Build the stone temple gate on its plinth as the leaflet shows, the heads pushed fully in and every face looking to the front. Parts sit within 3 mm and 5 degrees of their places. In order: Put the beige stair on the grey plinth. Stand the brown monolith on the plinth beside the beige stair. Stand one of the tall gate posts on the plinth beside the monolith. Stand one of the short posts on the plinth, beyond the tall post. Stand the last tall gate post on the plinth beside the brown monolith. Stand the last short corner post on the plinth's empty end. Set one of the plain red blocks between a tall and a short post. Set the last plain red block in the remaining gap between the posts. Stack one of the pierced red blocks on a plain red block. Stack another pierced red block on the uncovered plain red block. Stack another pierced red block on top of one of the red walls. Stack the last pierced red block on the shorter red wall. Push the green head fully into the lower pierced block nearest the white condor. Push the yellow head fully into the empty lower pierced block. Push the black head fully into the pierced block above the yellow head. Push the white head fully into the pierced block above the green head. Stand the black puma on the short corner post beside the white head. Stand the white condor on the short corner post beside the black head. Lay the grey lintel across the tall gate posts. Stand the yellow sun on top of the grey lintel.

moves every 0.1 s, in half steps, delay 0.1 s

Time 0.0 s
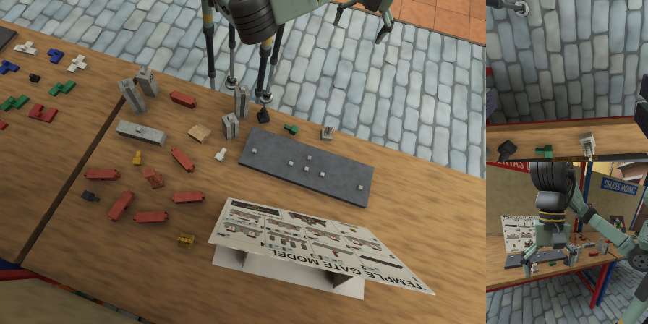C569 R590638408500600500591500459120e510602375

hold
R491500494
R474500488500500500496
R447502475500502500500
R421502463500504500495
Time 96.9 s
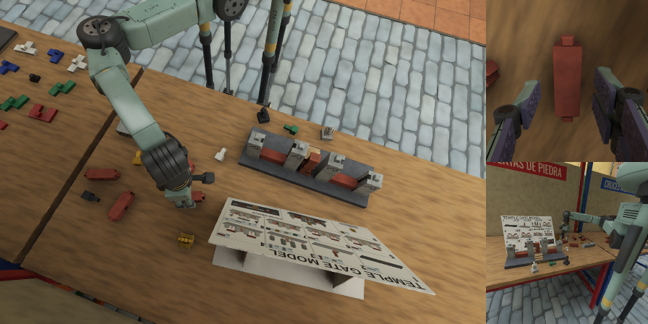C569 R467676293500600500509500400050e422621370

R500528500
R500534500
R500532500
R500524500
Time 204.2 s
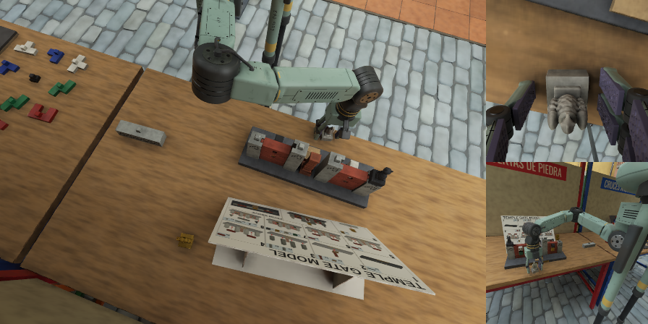C569 R578685348500600500400500510060e489608340

R500500498500500500468
hold
R500500500
hold
hold
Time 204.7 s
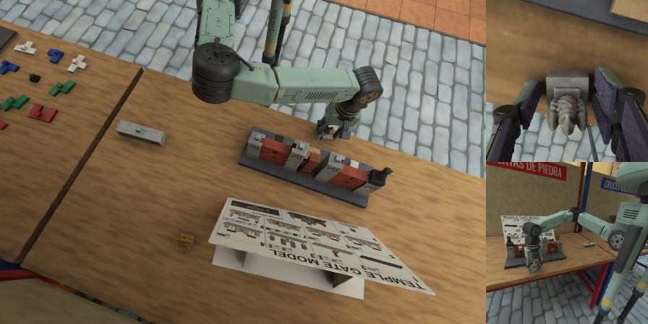C569 R578685348500600500400500510042e489608340

hold
hold
hold
hold
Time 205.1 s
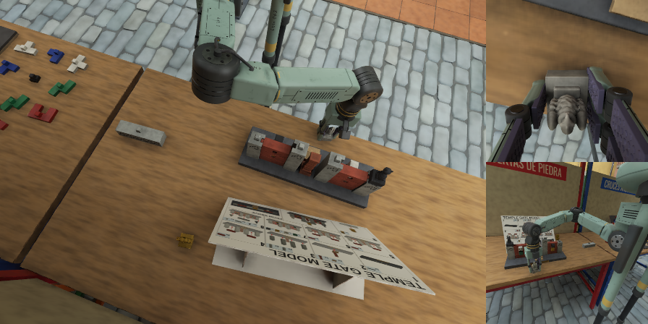C569 R578685348500600500400500510035e489608340

R500500500500500500490
hold
hold
hold
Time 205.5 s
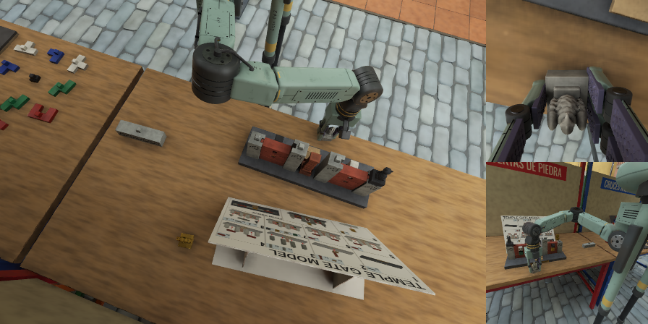C569 R578685348500600500400500510035e489608340

hold
R494492497500490500500
R486480496500478500500
R477464492500460500500
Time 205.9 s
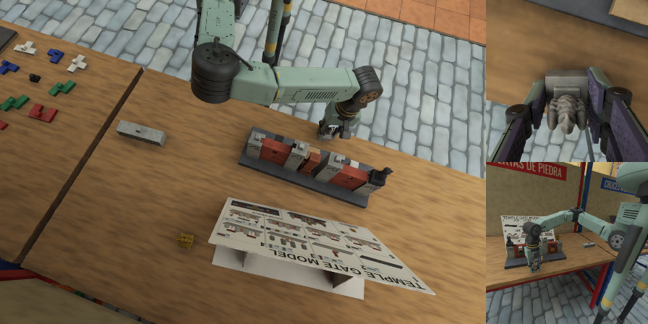C569 R577684347500600500400500505035e489608340

R471450491500446500500
R465442488500436500500
R463440488500432500500
R461442488502430502500e459498506
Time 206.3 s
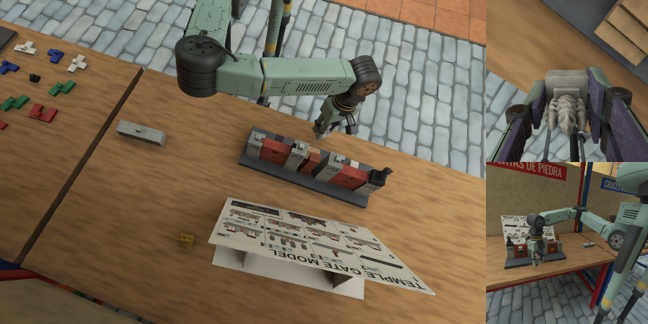C569 R569673345501600500408500461035e479604341

R462440486500428502500e460494508
R462440486500430500500e462496508
R461438488500430500500e464492510
R461440488502430502500
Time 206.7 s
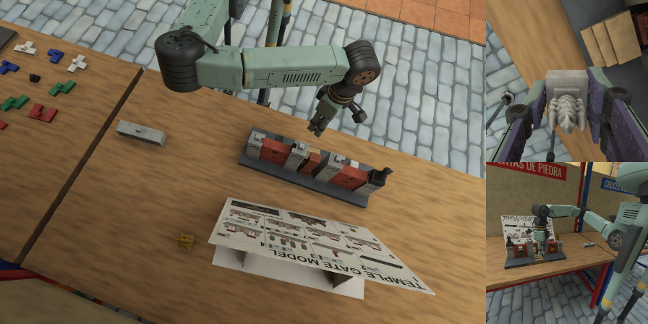C569 R562662343501600500434500425035e473603343

R461442488502430502500
R458446485500430500500
R454454487500430500500
R445468487500430500500
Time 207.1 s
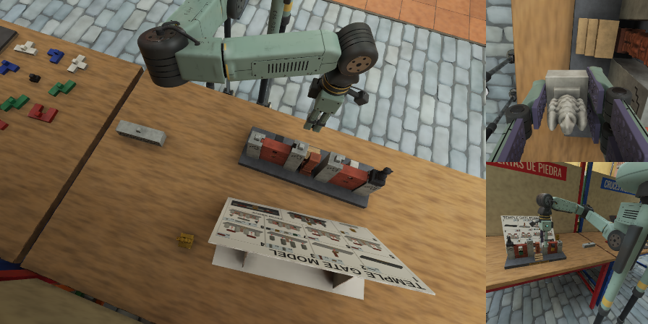C569 R554650340501600500479500402035e465603345

R439478486500432502500e448496520
R433486485500432502500e441494525
R431490487500430502500e440490531
R429494487502430500500e438492535
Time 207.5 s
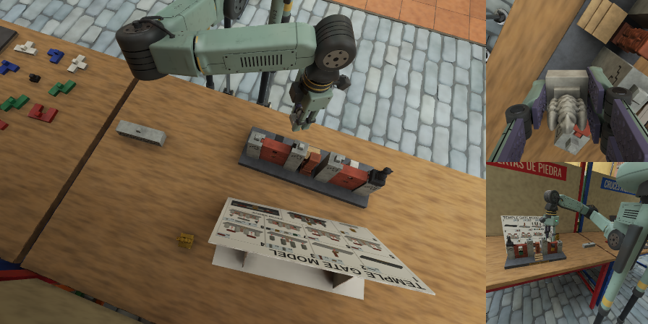C569 R539645337500600500534499406035e451603350

R430494485502430500500e439492537
R432502483500430500500e444498536
R438514480500432502500e451512529
R443524477500434502500e457506530
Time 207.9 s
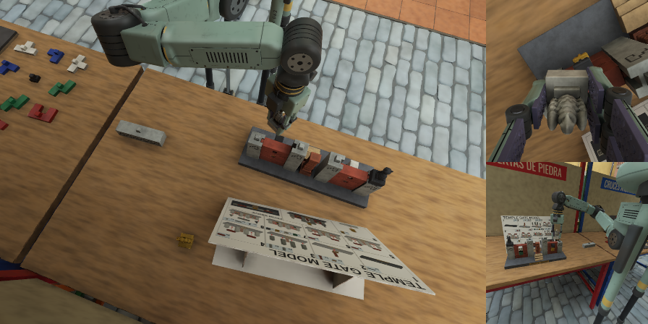C569 R525646333500600500575500434035e440603358

R449528478500438500500e466510525
R460522482500452500500
R474514488500468500500
R487506494500484502500
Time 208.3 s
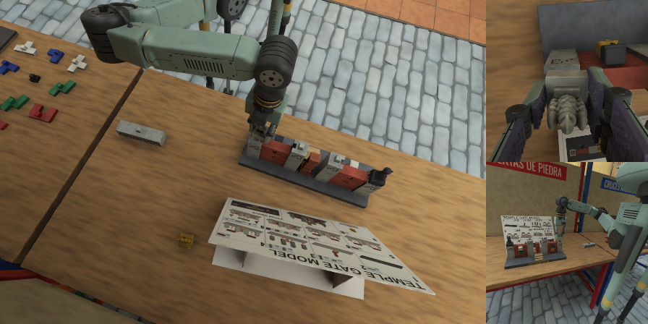C569 R517650330501600500592500462035e434605361

hold
R500500500
hold
hold
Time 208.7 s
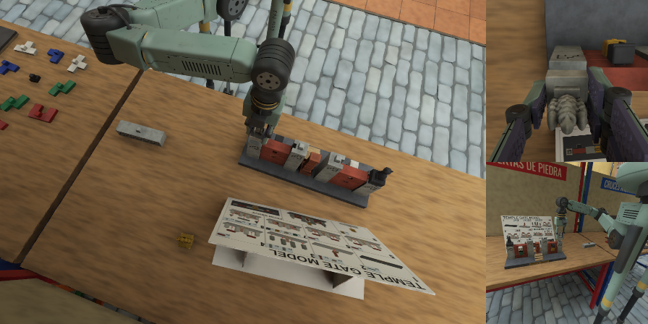C569 R516651329500600500594500466035e433606362

hold
R500500500
R500504500
R500508500
R502510500
R502510500
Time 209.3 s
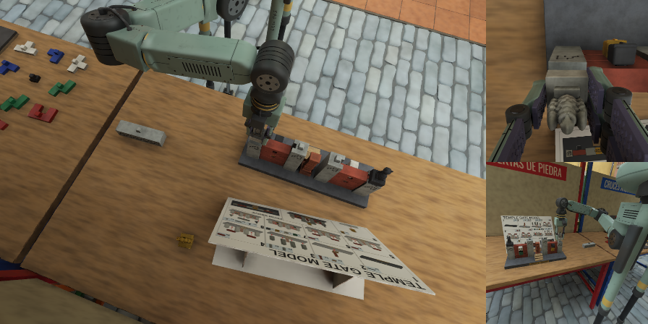C569 R516652329500600500594500466035e433607361

R500510500
R498512500
R500512500
R500510500
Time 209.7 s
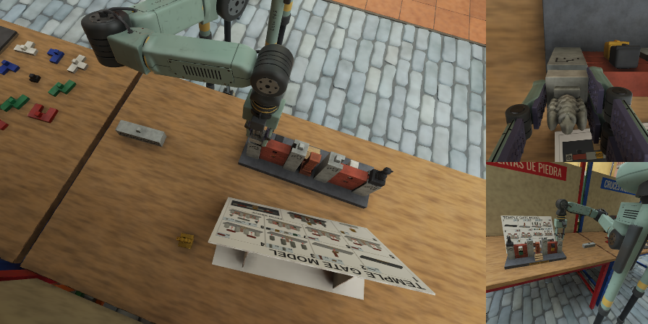C569 R516655329500600500594500466035e433608361

R500508500
R500506500
hold
hold
R500502500500500500513
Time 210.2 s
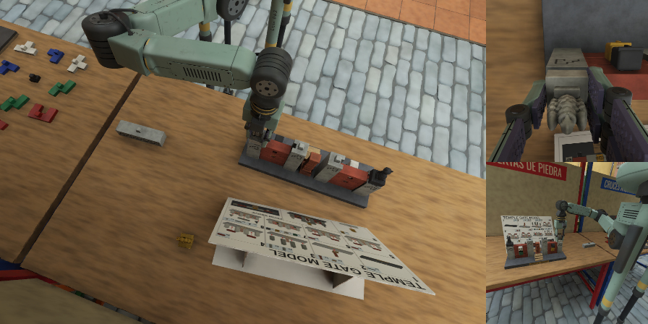C569 R516656329500600500594500466035e433609361

hold
R500502500
hold
hold
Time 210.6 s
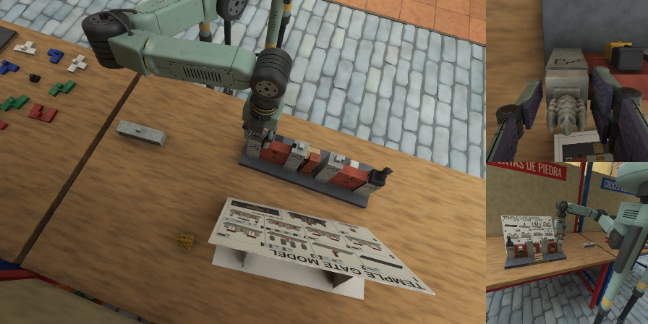C569 R516656329500600500594500466048e433609361

hold
R500492500
R500480500
R500460500
R500440500
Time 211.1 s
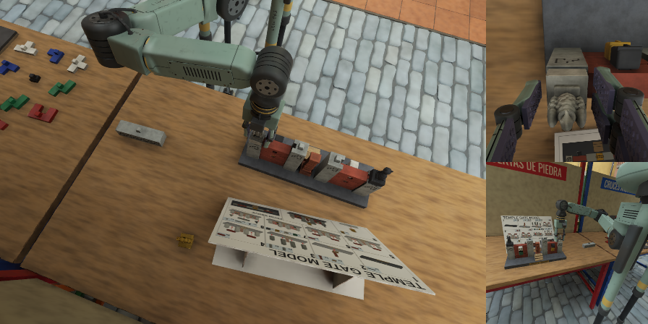C569 R516654329500600500594500466048e433608361

R498424500
R496416501500502500500
R481424507500510500500
R455440517500520500500
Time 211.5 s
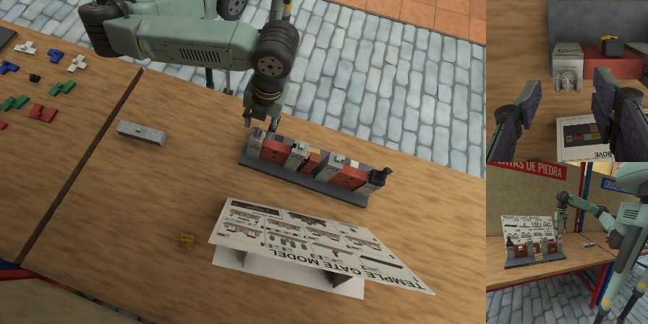C569 R515638330500600500594500465048e434599364

R427464527500532500503
R401484535502542500500
R387502537502550500504e421492605
R381518534502554500500e423498613
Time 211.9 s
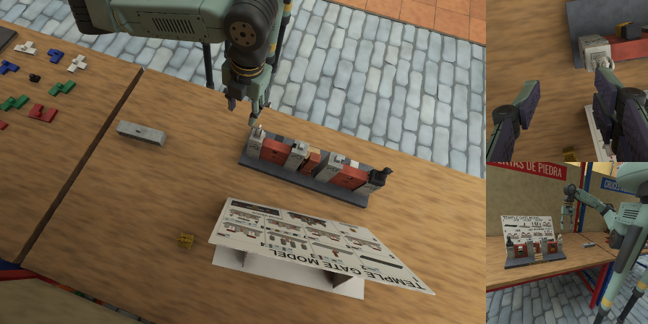C569 R499631335500600500582500443052e421597379

R384534526500554500500e434512609
R390552519500552500500e450502610
R391564513502554502504e458500609
R391568511502554502500e467512596
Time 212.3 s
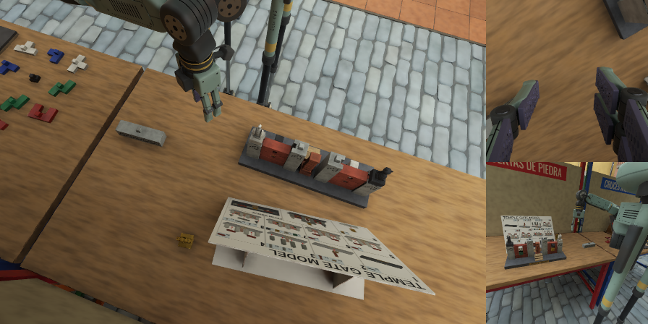C569 R475640340501600500555499416054e409598403

R391570509500554500500
R392572507500552500500
R393570509500552502503
R393570509500552502500
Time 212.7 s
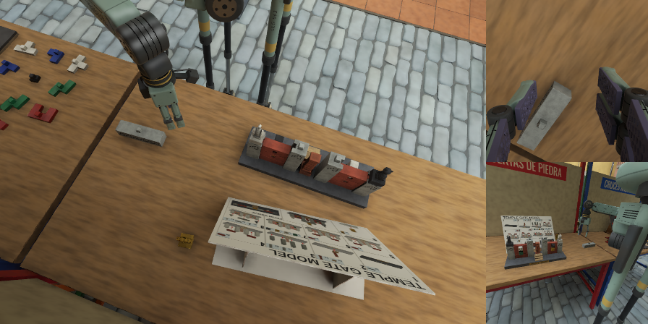C569 R453654343501600500519500402058e404605419

R395568508500552502500
R400566506500550500500
R418554507500542502503
R441538505500530502500
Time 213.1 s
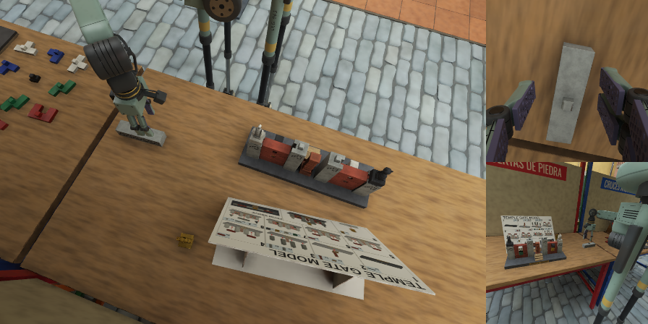C569 R432668344501600501482501402061e402612430

R467520503500516502500
R486510500
hold
hold
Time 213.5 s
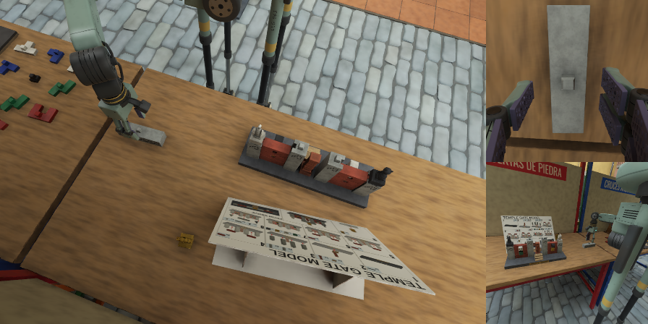C569 R426672345500600500472500404063e402613432

hold
R500504500
R500512500
R500526498
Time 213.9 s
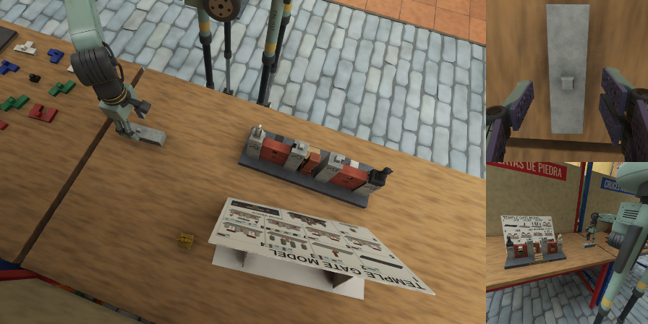C569 R426673345500600500473500404063e402613432

R500536498
R500542500
R500542500
R500532500
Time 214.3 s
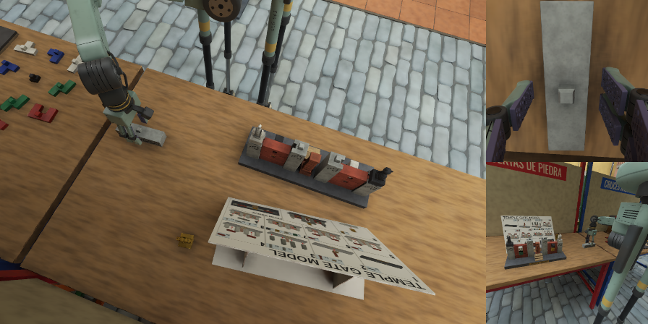C569 R426681345500600500473500404063e401617431

R500522500
R500510500
hold
hold
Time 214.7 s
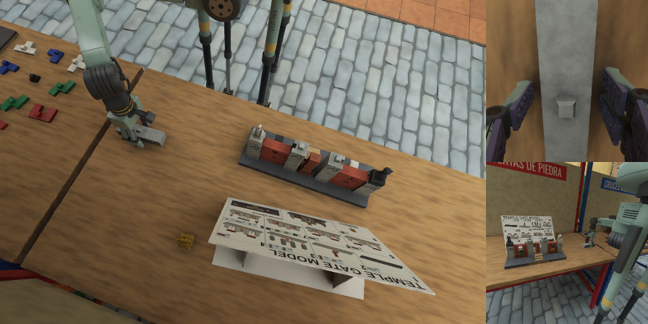C569 R426684345500600500473500404063e401619431

R500500500500500500469
hold
hold
hold
hold
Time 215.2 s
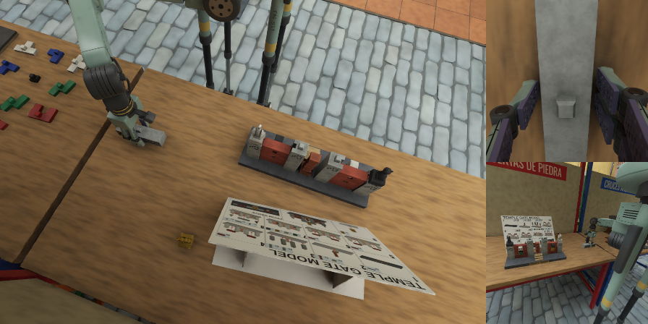C569 R426684345500600500473500404049e401619431

hold
hold
hold
hold
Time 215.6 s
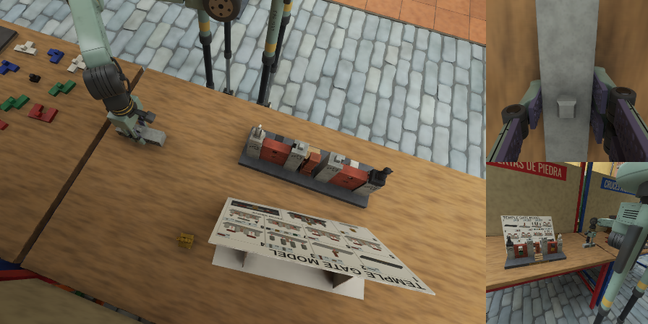C569 R426684345500600501473501404040e401619431

R500500500498500500490
hold
hold
R500500500500500500500
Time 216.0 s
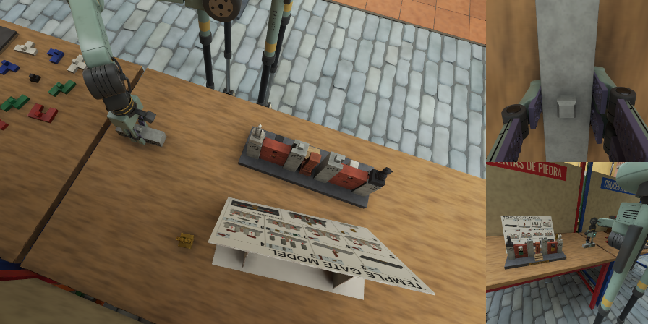C569 R426684345500600500473500404040e401619431

hold
hold
R504488499
R512474498
R531452495
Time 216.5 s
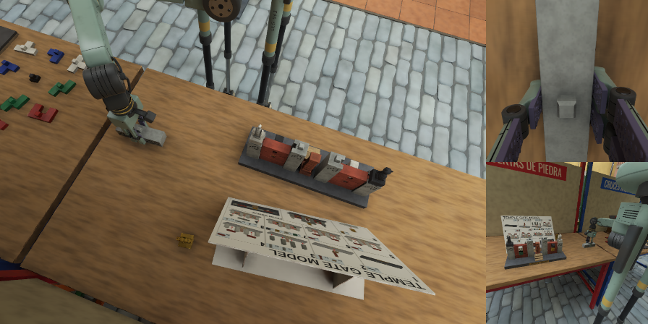C569 R427682344500600500473500404040e401617431

R552434492
R573424487500502500500
R592422484
R602422484500502500500
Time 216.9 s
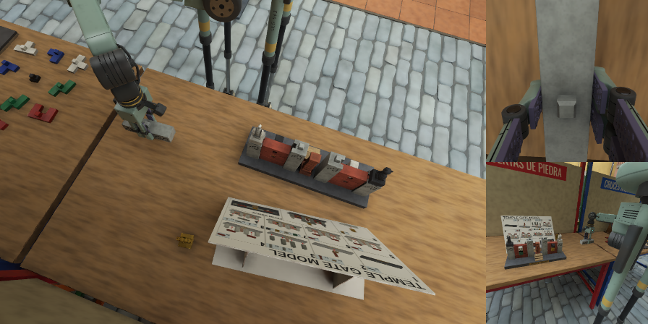C569 R438670342500600500472500404040e402612427

R602424484
R604422482500502498500
R600426483
R602424484
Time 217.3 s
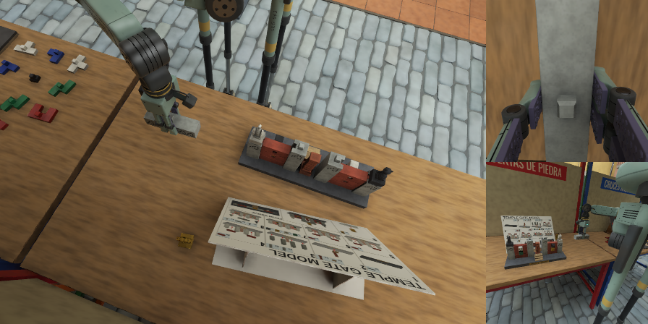C569 R462653339500600500471500404040e407598410

R602424484500502500500
R602424484e541468417
R600426483e544480414
R604432480500502498500e554474415
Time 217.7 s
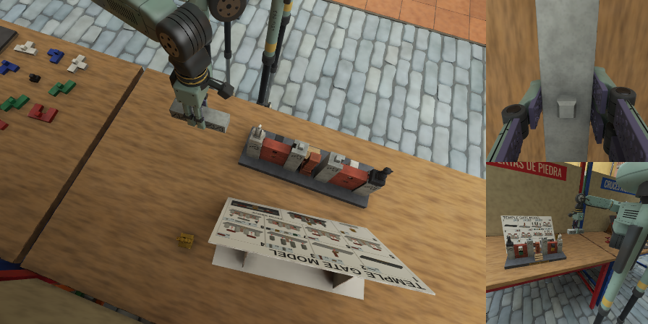C569 R481639336500600500470500405040e414591398

R606442480e561482410
R615458478e569486408
R619474474e577488409
R620488472498502500500e583502408
